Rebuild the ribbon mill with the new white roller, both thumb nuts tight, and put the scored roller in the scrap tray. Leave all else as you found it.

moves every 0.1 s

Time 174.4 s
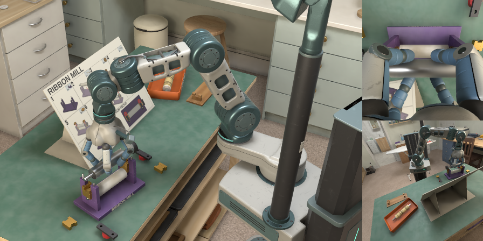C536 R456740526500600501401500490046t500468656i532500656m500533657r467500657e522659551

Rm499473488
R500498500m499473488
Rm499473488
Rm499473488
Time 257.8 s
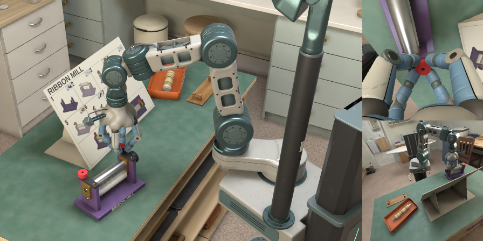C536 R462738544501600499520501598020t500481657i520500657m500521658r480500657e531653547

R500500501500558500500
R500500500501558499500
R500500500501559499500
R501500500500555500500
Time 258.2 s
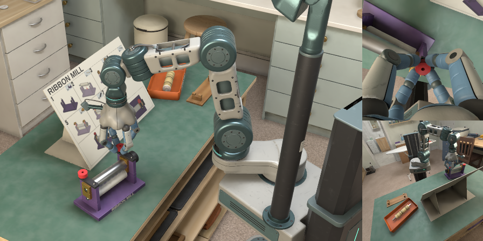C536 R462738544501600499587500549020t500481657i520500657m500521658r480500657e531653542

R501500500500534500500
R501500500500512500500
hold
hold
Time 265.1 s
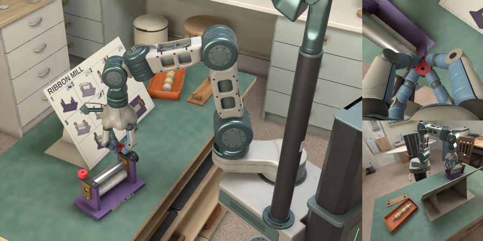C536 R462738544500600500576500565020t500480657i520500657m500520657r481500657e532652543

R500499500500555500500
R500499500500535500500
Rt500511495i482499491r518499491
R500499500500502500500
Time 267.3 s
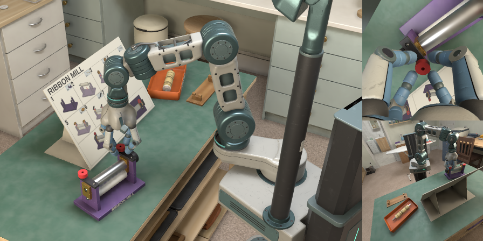C536 R462738544499600500408499540035t500473657i527500658m500527657r473500658e532653552

R500500500500442500500
R500500500500442500500
R500499500500441500500
R500499500501441500500
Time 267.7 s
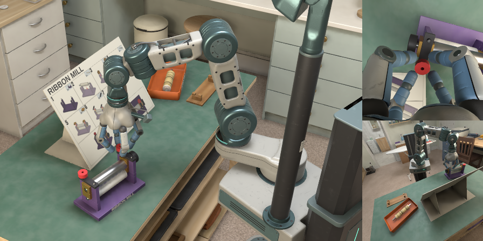C536 R462738544500600500410499455035t500473657i527500658m500527657r473500658e531653555

R500500500501441500500
R500500500500441500500
R500500500500441500500
R500500501500441500500
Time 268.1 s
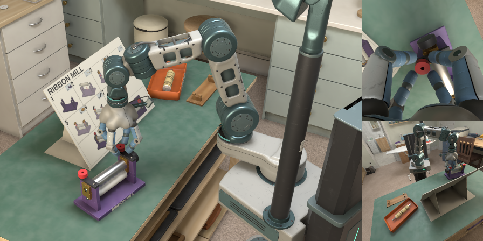C536 R462738544500600500477500403035t500473657i527500658m500527657r473500658e531654557

R500500500500441500500
R500500500500441500500
R501500500500441500500
R500500500500442500500
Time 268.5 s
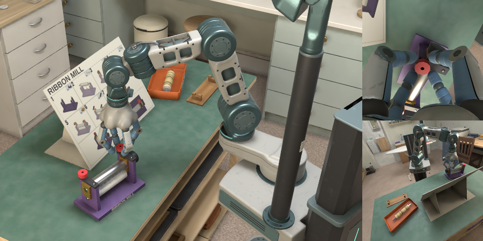C536 R462738544500600500559500419035t500473657i527500658m500527657r473500658e530655560

R500500500500441501500
R500500500500441501500
R500499500500445500500
R500500500500465500500
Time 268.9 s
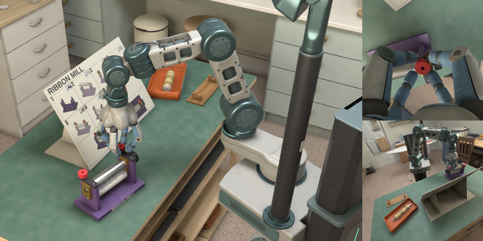C536 R462738544500600500599500487035t500473657i527500658m500527657r473500658e530656561

hold
hold
hold
Rt500505500i494500499m500491500r505500500
R500499500500501500500
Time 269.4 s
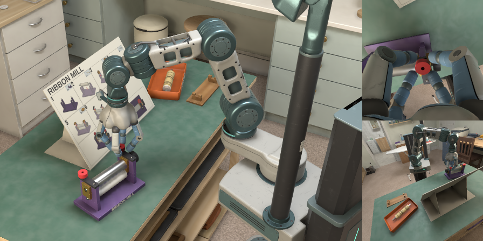C536 R462738544500600500600500491032t500474657i526500658m500525657r474500658e530656561

R500499500500502500500t500505500i494500500m500495500r505500500
R500500500500504500500t500505500i495500500m500501500r505500500
R500500500500514500500t500500499i501500500r505500500
R500500500500526500500t500504498i493500497m500490496r507500497
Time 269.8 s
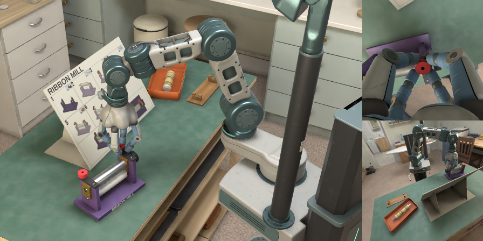C536 R462738544500600500598500482026t500478658i523500658m500523658r478500658e530656561

R501500500500541500500t500509495i486500493m500483493r513500493
R501500501500553500500t500512494i480500489m500480490r517500490
R500500501500558500500i482500490m500482491
R500499500500559500500i483500491
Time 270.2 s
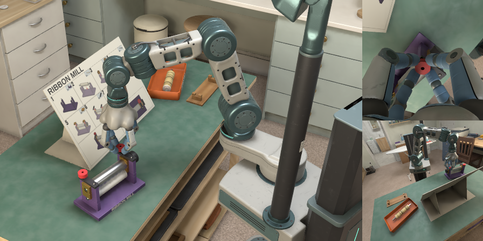C536 R462738544499600500563500422021t500480656i520500657m500520657r480500657e531655560

R501499500500559500500
R501499500500559500500
R501499500500559499500
R501499500499559499500
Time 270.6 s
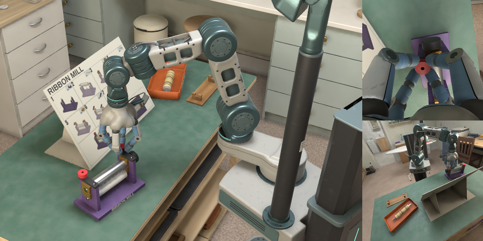C536 R462738544500600500481500402021t500480656i520500657m500520657r480500657e531654558

R501499500500559500500
R501499500500558500500
R501499500500558500500
R501499500500559500500
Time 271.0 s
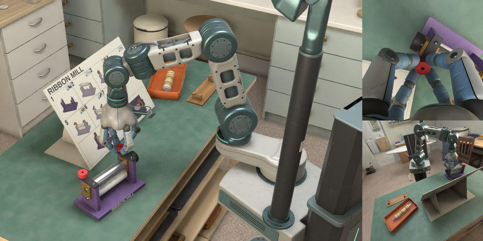C536 R462738544499600500413500451021t500480656i520500657m500520657r480500657e531654556

R501499500500559500500
R501499500499559500500
R501499499499559500500
R500499499500559500500
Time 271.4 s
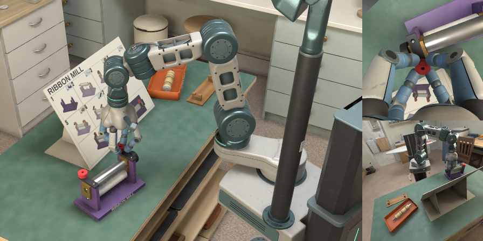C536 R462738544499600500406499535021t500480656i520500657m500520657r480500657e532653553

R500499499500559500500
R500499499500559500500
R500499500499559500500
R500499500499559500500
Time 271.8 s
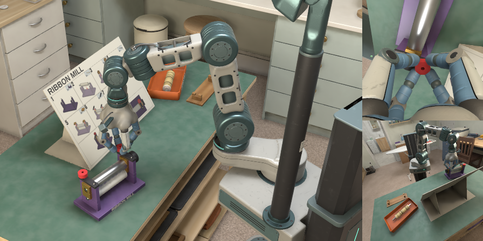C536 R462738544500600500467500594021t500480656i520500657m500520657r480500657e532653549

R500499500500558500500
R500499500500558500500
R500499500500559500500
R500499500500559500500t500510496i483499491m501482491r516499492
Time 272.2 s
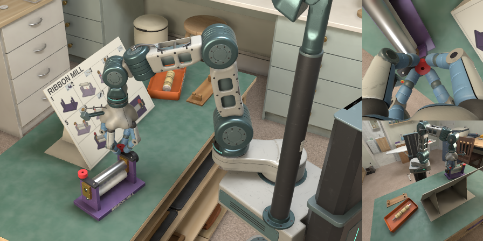C536 R462738544500600500550500587021t500480656i520500657m500520657r480500657e532653545

R500499500500559500500i483499491m501482491r516499492
R500499500500555500500i483499491m501482491r516499492
R500499500500535500500i483499491m501482491r516499491
R500499500500513500500i483498491m501482491r516498491
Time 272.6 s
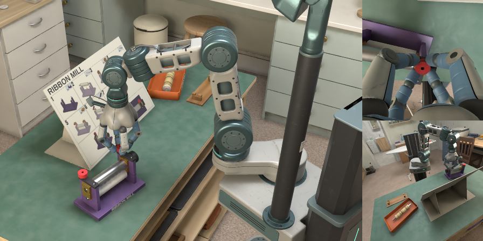C536 R462738544500600500595500531021t500480657i520500657m500519657r480500657e532653541

Ri483498491m501482491r516498491
Ri483498491m501482491r516498491
Rt500508497i487499494m501487494r512499494
Rt500503499i496500498m500495498r504500498
R500499500500497500500t500499500i501500500m500501500r499500500
R500499500500486500500t500497500i503500500m500503500r497500500
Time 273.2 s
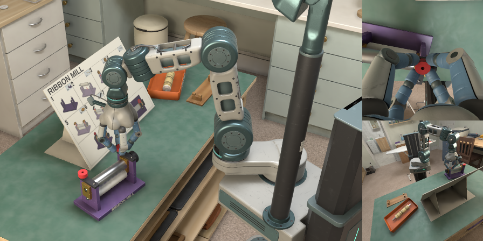C536 R462738544500600500595500531023t500479657i522500657m500521657r479500657e532653541

R500500500500472500500t500496500i504500500m500504500r496500500
R500500500500458500500
R500500501500447500500
R500500501500442501500m500502500r498500500
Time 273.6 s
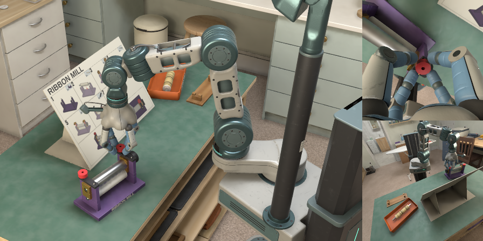C536 R462738544500600500563500578031t500475657i525500657m500524657r476500657e531653544

R501500500500441501500t500499500i501500500m500502500
R501500500500441500500r498500500
R500500500500441500500t500499500
R500500500500441500500m500501500
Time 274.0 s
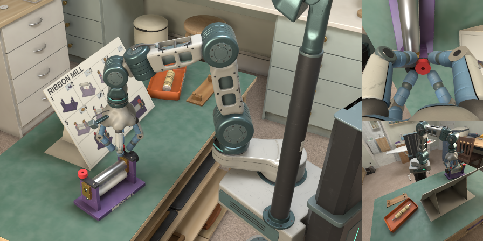C536 R462738544499600500481500598033t500474657i526500657m500526657r474500657e532653548

R500500500500441500500
R500500500500442500500
R500500500500442500500
R500500500501441500500
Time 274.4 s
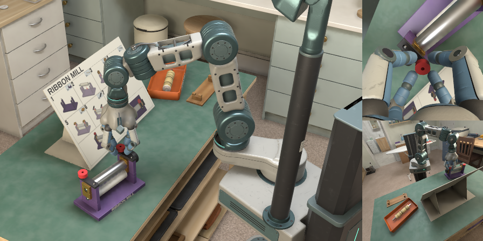C536 R462738544499600500413500549034t500474657i526500657m500527658r473500657e532653552

R500500501501441500500
R500500501500441500500
R500499500500441500500
R500499500500441500500
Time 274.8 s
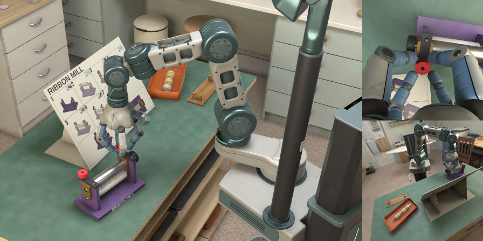C536 R462738544499600500406499465034t500474657i526500657m500527658r473500657e531653555

R500500500500442500500
R500501500500442500500
R500500500501441500500
R500500500501441500500
